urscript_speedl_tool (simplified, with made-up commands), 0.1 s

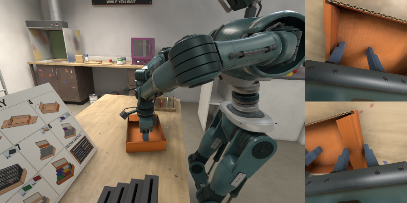R -43 352 712, 2 98 -18, -11 18 98, 37. L -23 384 544, 0 100 0, -12 0 99, 54. Base. Camera 399, 1 36 93, 100 -2 0

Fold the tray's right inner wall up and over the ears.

right: speedl(in_tool([0.000, -0.005, 0.038, -0.45, 0.05, 0.00]), a=5)
right: rq_move(170)
left: speedl(in_tool([0.000, 0.000, 0.000, 0.00, 0.00, 0.00]), a=5)
left: rq_move(130)
set_base([0.000, 0.000, 0.00])
